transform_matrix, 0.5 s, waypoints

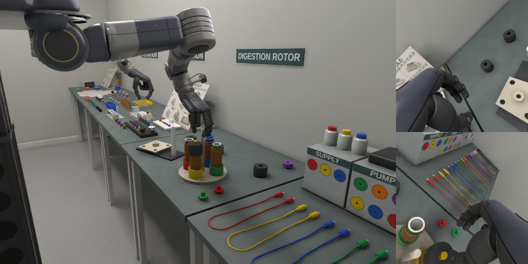R 483 -113 977, 0 0 -100, 15 -99 0, 44, tips 15 16 125, 24 75 125, 7 76 126, -10 40 65, -22 39 59. L 453 379 1032, 0 0 -100, -99 15 0, 23, tips 15 -28 124, 24 -66 125, 6 -66 125, -10 -40 66, -22 -39 60. Base. Camera 27 -891 1245, 48 83 -29, 87 -50 -1
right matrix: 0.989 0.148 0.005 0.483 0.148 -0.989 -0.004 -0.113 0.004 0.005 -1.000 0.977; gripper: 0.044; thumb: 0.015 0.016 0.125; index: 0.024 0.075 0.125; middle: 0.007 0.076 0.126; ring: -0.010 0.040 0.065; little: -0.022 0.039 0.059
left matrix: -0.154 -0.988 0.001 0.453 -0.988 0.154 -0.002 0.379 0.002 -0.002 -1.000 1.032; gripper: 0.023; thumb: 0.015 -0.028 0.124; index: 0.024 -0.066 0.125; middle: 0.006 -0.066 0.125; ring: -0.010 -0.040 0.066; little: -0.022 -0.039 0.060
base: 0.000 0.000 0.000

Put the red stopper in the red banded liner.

right matrix: 0.882 0.472 -0.002 0.491 0.472 -0.882 -0.005 -0.181 -0.005 0.003 -1.000 0.931; gripper: 0.023; thumb: 0.016 0.030 0.123; index: 0.024 0.064 0.124; middle: 0.006 0.064 0.124; little: -0.021 0.039 0.059
left matrix: -0.154 -0.988 0.002 0.453 -0.988 0.154 -0.001 0.379 0.001 -0.002 -1.000 1.032; index: 0.024 -0.065 0.125; little: -0.021 -0.039 0.060
